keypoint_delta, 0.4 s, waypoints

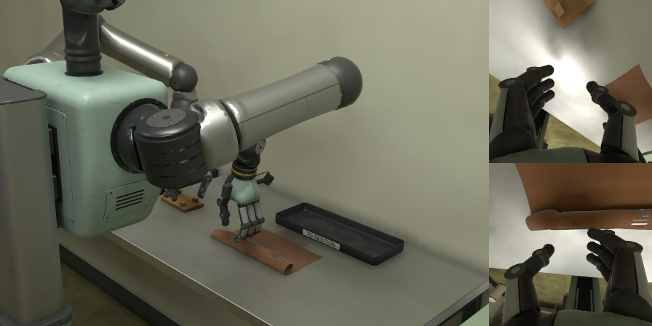R -13 685 1445, -13 98 12, 67 17 -72, 52, tips 0 -35 145, 23 34 146, 0 34 147, -23 34 146. L -143 663 1611, 1 100 0, 100 -1 -2, 51, tips 0 35 145, 23 -34 146, 0 -34 146, -23 -33 147. Base. Camera 759, 0 34 94, 100 -1 0

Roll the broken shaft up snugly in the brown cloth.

R485501486503500496497498503t500499500i500500500m500499499r500500500 L501500501504500500495500500t500500500i500500500m500500500r500500500 B500500500
